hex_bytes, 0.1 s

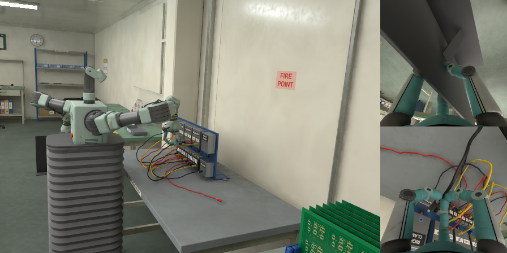R -65 426 1728, 10 99 7, -51 0 86, 4, tips 0 -11 133, 8 7 131, -6 5 133. L -912 600 2350, -12 97 22, 43 25 -87, 0, tips 0 7 147, 5 -6 146, -4 -6 145. Base. Camera 650, 1 18 98, 100 -6 0

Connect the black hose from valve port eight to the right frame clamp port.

715834844800800800FFF8008008007F37F97F980D7FA7F9800800800800800800986800800800800800800800800800800800800
